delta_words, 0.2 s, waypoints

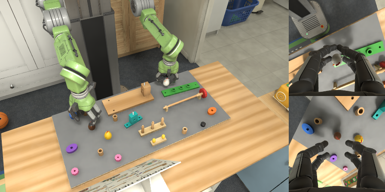R -223 759 546, -3 100 0, 93 2 -37, 44, tips 18 -30 146, 18 30 146, -18 29 147, -18 -29 147. L 126 795 824, 1 97 26, 100 0 -2, 0, tips 18 6 146, 18 -7 146, -18 -21 146, -18 22 147. Base. Camera 869, 2 75 66, 100 -2 0

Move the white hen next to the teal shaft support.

R down 1 near 1 tipaway 0 close 1t500500500i500500500m500500500r500500500 L left 22 up 5 near 48 tipaway 0t500497499i500505499m500505499r500495498 B500500500
